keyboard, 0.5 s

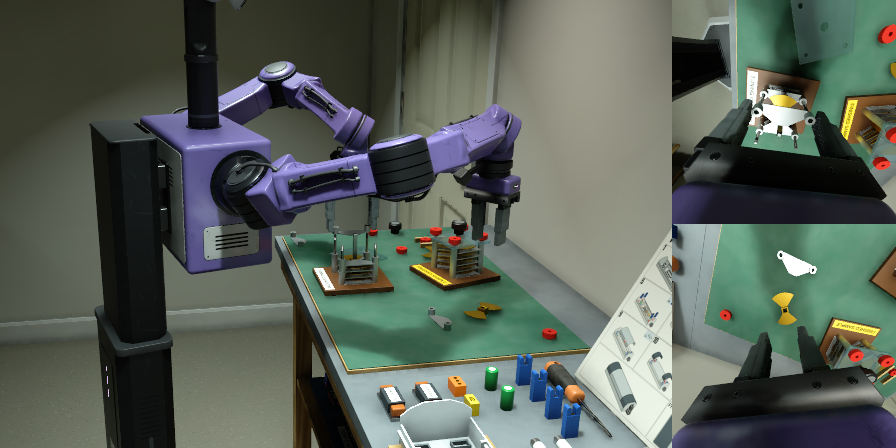R 304 497 1511, 0 100 0, -77 0 64, 38. L 42 540 1706, 0 100 0, 98 0 22, 85. Base. Camera 673, 0 30 95, 100 -2 0

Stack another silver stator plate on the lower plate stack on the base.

L> a1 f17 x12
